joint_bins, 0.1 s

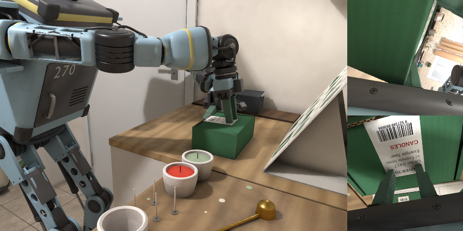R joints 108 -9 -82 41 69 -85 58, 643 38 936, 21 -4 -98, 15 99 -1, 34. L joints 97 35 -95 68 -18 60 -13, 557 81 907, -14 -94 -31, -5 -30 95, 0. Torso joints 431. Base. Camera 749 -753 1185, -33 89 -30, 94 35 1

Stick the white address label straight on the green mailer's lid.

127 132 128 139 127 126 135 79 128 128 128 128 128 128 128 0 128 128 128 128
